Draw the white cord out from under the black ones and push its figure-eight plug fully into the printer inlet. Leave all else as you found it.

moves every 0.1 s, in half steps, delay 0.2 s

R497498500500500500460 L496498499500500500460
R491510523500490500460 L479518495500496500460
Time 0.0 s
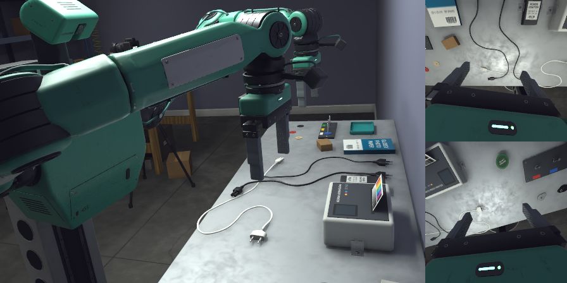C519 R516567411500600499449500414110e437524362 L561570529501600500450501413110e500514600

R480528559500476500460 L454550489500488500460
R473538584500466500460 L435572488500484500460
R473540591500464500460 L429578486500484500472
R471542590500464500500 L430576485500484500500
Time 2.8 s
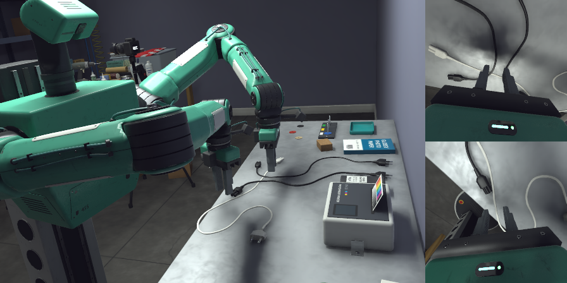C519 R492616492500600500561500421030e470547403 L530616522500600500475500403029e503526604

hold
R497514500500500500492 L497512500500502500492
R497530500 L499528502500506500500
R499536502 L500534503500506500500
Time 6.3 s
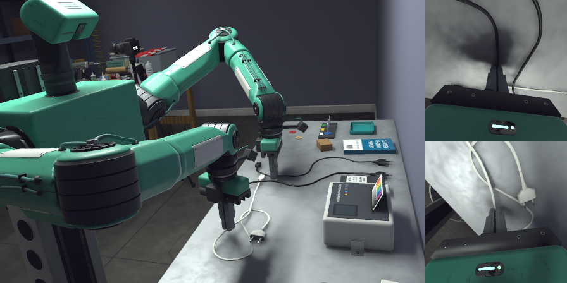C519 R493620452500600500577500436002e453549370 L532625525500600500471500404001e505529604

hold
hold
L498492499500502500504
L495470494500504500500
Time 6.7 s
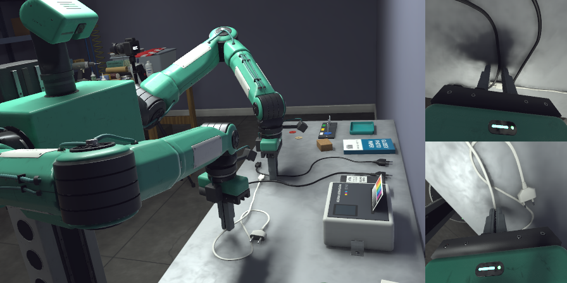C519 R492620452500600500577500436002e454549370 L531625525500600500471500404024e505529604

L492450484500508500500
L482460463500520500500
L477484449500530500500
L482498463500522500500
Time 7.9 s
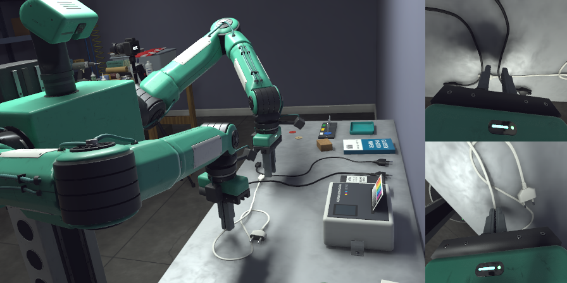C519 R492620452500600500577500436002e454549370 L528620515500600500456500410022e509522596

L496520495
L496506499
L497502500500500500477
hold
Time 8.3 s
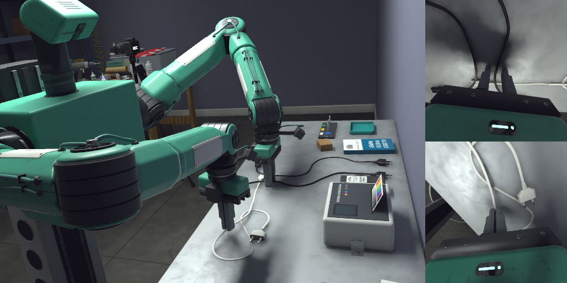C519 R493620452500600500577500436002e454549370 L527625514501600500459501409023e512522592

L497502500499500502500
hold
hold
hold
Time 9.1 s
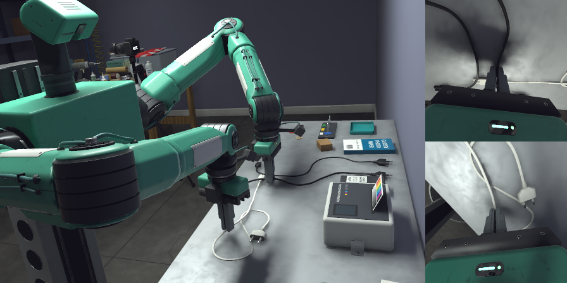C519 R492621451500600500577500436002e453548369 L528620515500600500459499409004e508522596

R421500449
R424502451 L498502499
R452512471 L498524499
R481520492499500502522 L497546500500500500520
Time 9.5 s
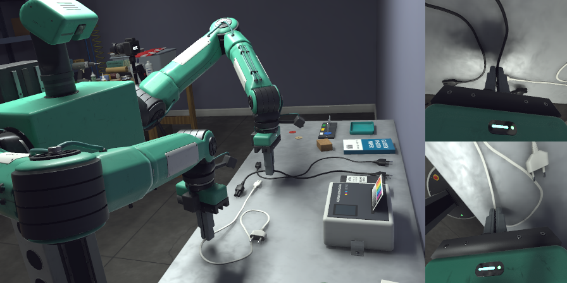C519 R479620443501600500577500436002e445548360 L528617516500600500459500409004e507522597

R497518500 L499538502
hold
hold
R496490499501500498520 L494490498500498497512
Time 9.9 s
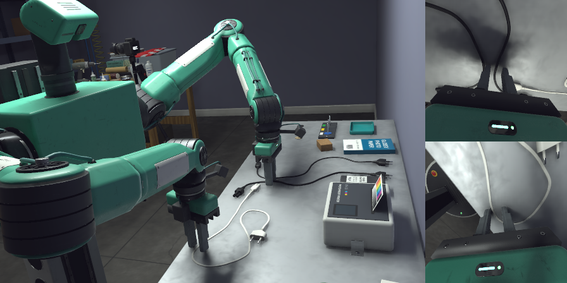C519 R475624441500600500577500436024e442549357 L528625516499600500459500409024e510523595

R504454498 L493470495501488496500
R516418492500504500500e488452499 L490450490503472492500
R544424480500524500500e490456500 L483458486506452487500e498460474
R573454466500544500500e498478503 L477482484507434483500
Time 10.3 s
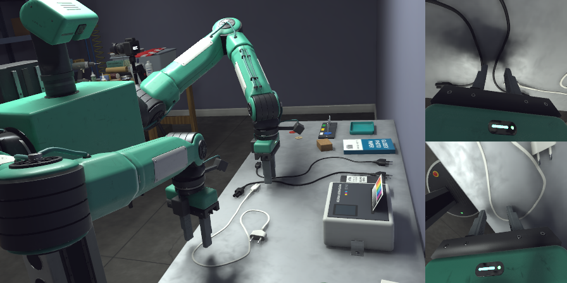C519 R477615440500600500576500435044e440544356 L527619515503600501468502405036e508520595

R592476457500552500500e505494506 L477498481508428481500
R598480454500552500500e510496510 L478498479507426480500
R597480456500552500500e517496517 L474496482507426480500e523468423
R597480456500554500500e521496522 L472496485507424480500e531496436
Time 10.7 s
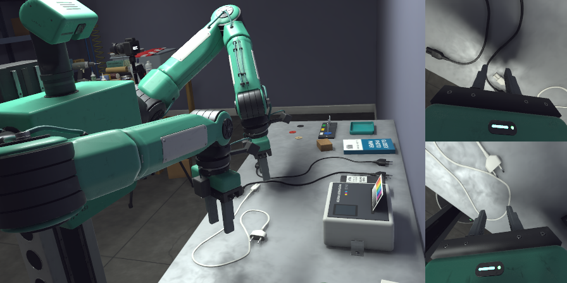C519 R492608433500600500554500416044e440541357 L523617511512599509512507401036e510512586

R596480458498554499500 L473498486507426480500e538520446
R597482456498552499500 L474498484507426480500e540532447
R597482456500552497500 L473498483507426480500e533516435
R589484458500550497500 L473498483508430481500e528506436
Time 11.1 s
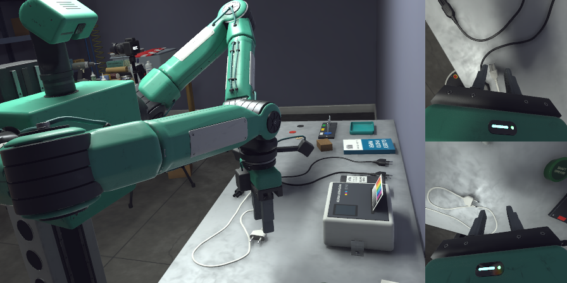C519 R514604424499600500516500401044e444540361 L518617508518596523563506423036e516510572

R554488472498530499500 L481496489504456488500e516508460
R519496491498510499500 L491498496501484496500e506508487
hold
hold
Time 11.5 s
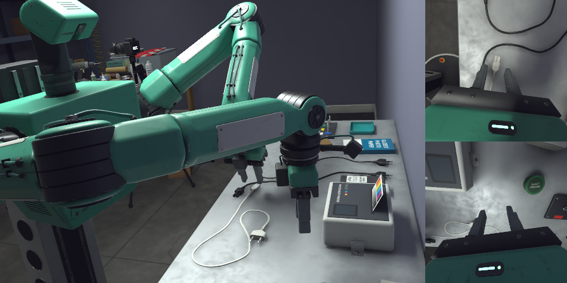C519 R529601417499600500488500401044e450540368 L514617505517593533589500454036e521512561

R497498498
L498498499
hold
hold
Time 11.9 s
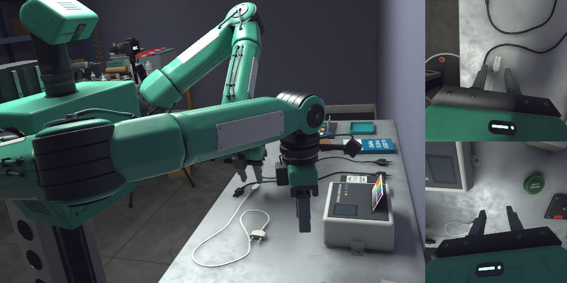C519 R529601417500600500488500401044e450540368 L514617505517593533589500454036e521512561

R497498498
L497498498
hold
L498498499
L499504502500502500489
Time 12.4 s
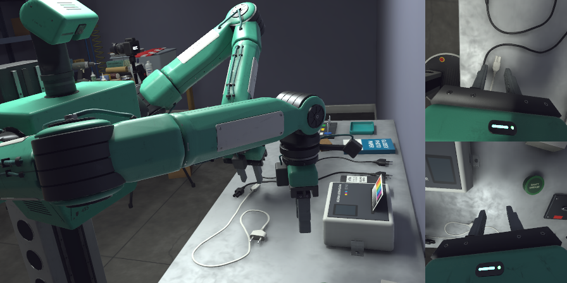C519 R529601417500600500488500401044e450540368 L514617505517593533589500454036e521512561

L500516503500508500500
L499528502500510500500
L497532500
L497526500500502500500
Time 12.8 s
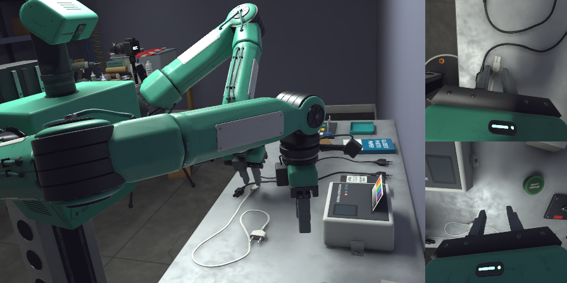C519 R529601417500600500488500401044e450540368 L514619505518593533587500451025e522513560

L498514499
R497498500 L498504499500500500475
hold
hold
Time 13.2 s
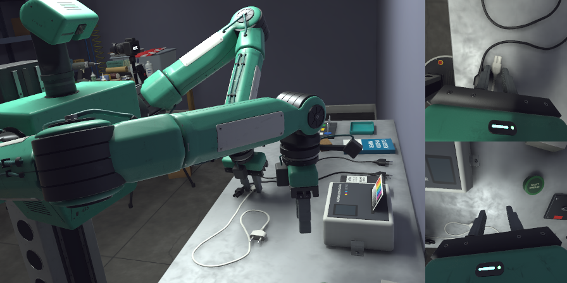C519 R529601417500600500488500401044e450540368 L514624505519593532586500449018e524516558

hold
L505486493500508500500
L518462478500524500500
L531454463498540499500e491486506
L539468452498554499500e507520510
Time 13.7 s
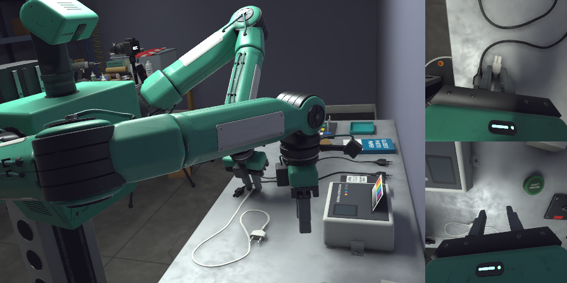C519 R529601417500600500488500401044e450540368 L515622504520593532584501446018e524515558

L544488445500564500500e515528503
L546498442500568500500e511518491
L544498441498568499500e507508490
L542496441498566499500e506508495
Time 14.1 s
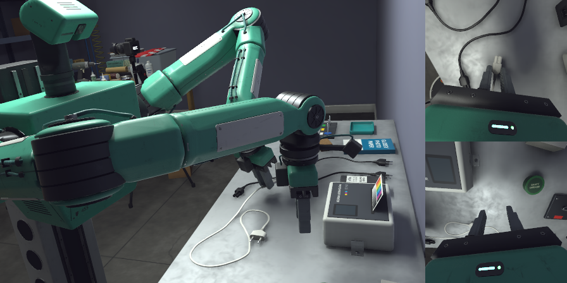C519 R529601417500600500488500401044e450540368 L524617494531593521554501416018e524516560

L542496441498566499500
L543498440498568499500
L543498440498568499500
L542498441498568499500
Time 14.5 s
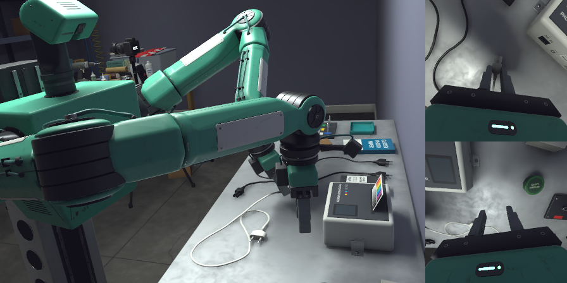C519 R529601417500600500488500401044e450540368 L535617479537593501502501400018e525518558

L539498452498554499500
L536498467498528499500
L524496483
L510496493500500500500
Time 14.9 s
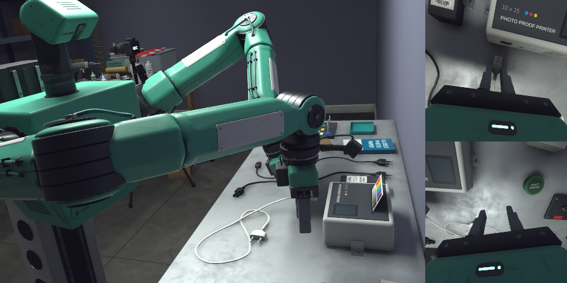C519 R529601417500600500488500401044e450540368 L544617469535593487465500406018e526520557

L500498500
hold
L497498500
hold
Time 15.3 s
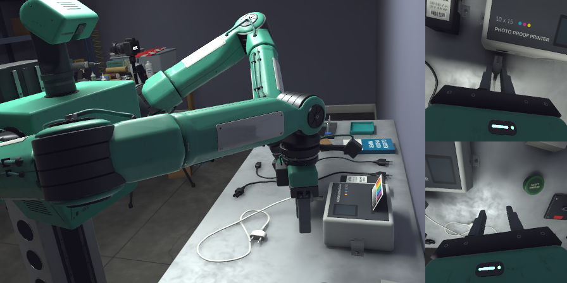C519 R529601417500600500488500401044e450540368 L546617469535593487465500406018e526520557

hold
L502502494506502499500
L506504487508502499500
L506504487e507508476
L506500492
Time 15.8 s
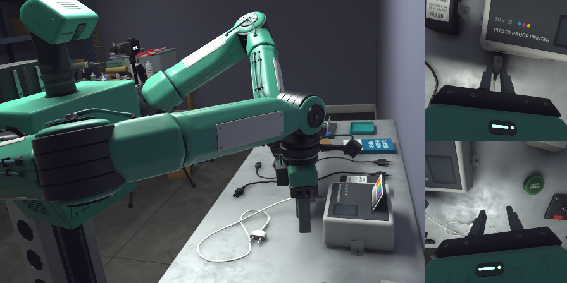C519 R529601417500600500488500401044e450540368 L546617468535593489465502407018e527519556

L510498497
L511496495
L507498497
hold
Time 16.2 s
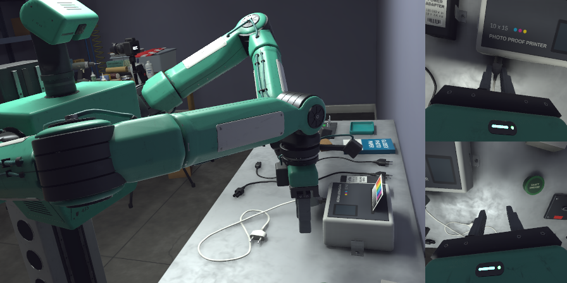C519 R529601417500600500489500401044e450540368 L549618466536593490465504407018e527520553

hold
hold
L508498496
L515498493
L520498492
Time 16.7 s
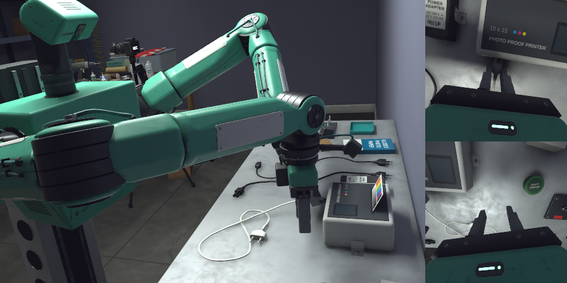C519 R529601417500600500488500401044e450540368 L549618466535593490464504407018e527520553

L520498492
L519498491
hold
L504498498
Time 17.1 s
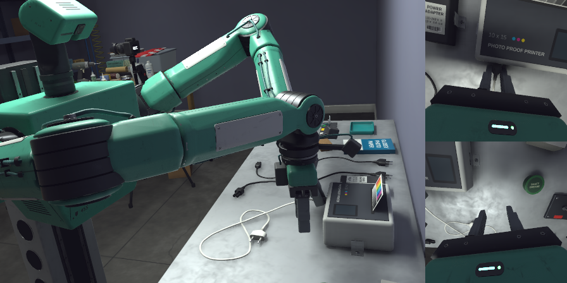C519 R529601417500600500488500401044e450540368 L552618465534594490464503407018e528521552

L494498501
L493498503
hold
R494496501
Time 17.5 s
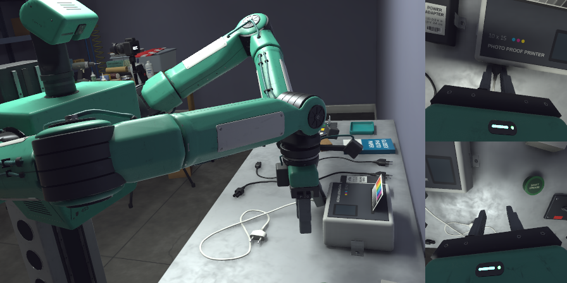C519 R530602417500600500488500401044e450540368 L552618465535593490465504407018e528520552

L494496501
L494498501500500500520
hold
hold
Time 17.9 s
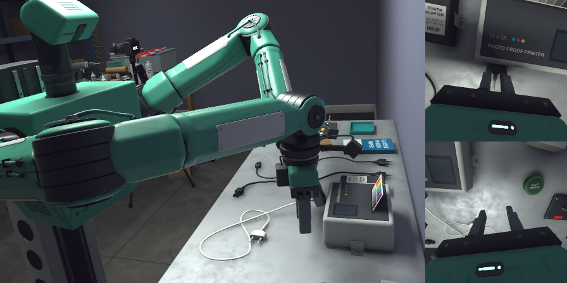C519 R529601417500600500488500401044e450540368 L551618465535593490464503407024e528520552

hold
L497494500503500500540
L493472500503500500540
L489448502500500500521
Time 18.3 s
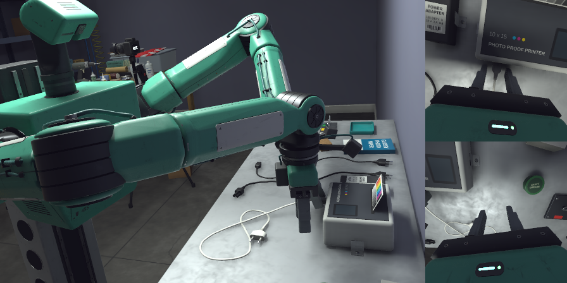C519 R529601417500600500488500401044e450540368 L551618465535593491465504407059e528520552

L482436504
L478434507e485478524
R497498500 L471428509e482476526
L464424513e478470528
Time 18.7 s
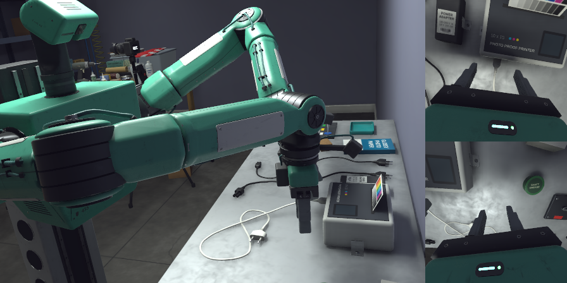C519 R529601417500600500488500401044e450540368 L548605466535593490465504407080e524515556

L458420514e473468528
L459426513e475472524
L474456509
L490484503
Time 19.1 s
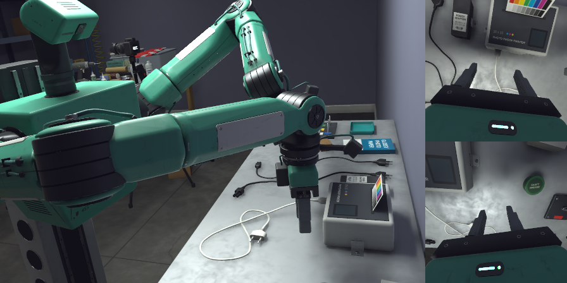C519 R529601417500600500488500401044e450540368 L540590469536593490465504407080e518508563

hold
hold
hold
hold
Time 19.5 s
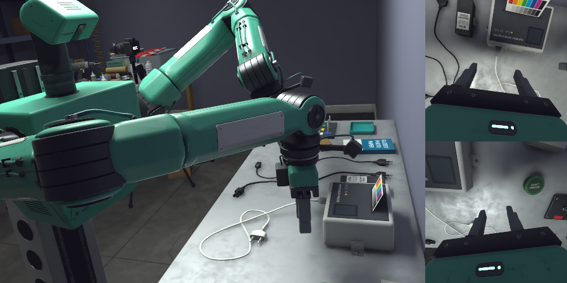C519 R529601417500600500488500401044e450540368 L539588470535593490465504407080e518507564

hold
hold
hold
hold
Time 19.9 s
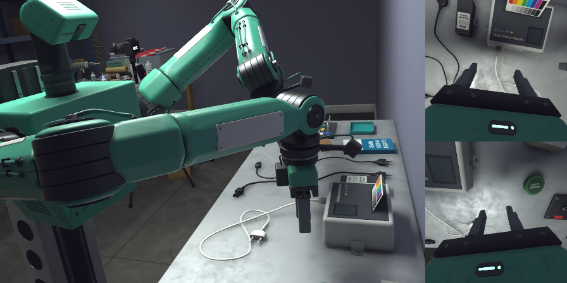C519 R529601417500600500489500401044e450540368 L539588470535593491465504407080e518507564

hold
hold
hold
hold
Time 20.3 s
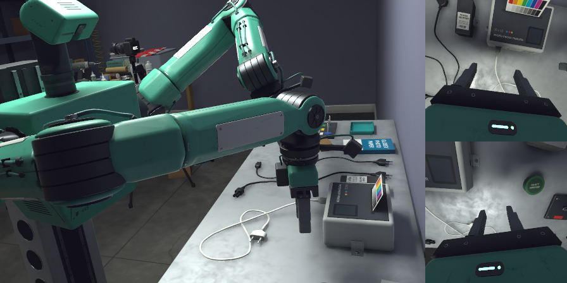C519 R529601417500600500488500401044e450540368 L539588470535593491465504407080e518507564

hold
hold
hold
hold
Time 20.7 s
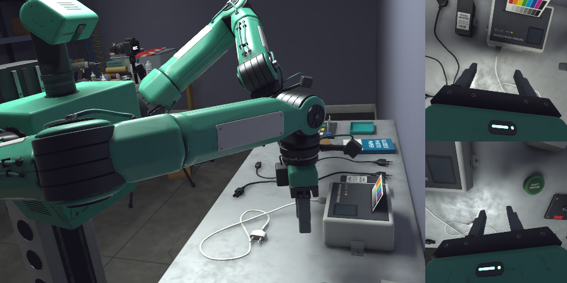C519 R529601417500600500488500401044e450540368 L539588470535593491465504407080e518507564

done
